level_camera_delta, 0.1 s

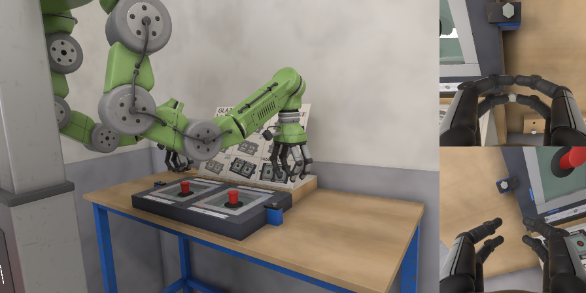R 188 230 849, 0 100 0, -53 0 85, 34, tips 18 -25 147, 18 25 146, -18 25 147, -18 -25 146. L -181 287 1195, 1 100 1, -73 0 69, 0, tips 19 10 128, 18 -5 127, -18 -13 130, -18 13 130. Base. Camera 351, -1 16 99, 100 7 0

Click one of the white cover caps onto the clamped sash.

R501500500500500500499t500501500i500499500m500500500r500501500 L530502449499518501500t500500500i500500500m500508496r500492496 B500500500
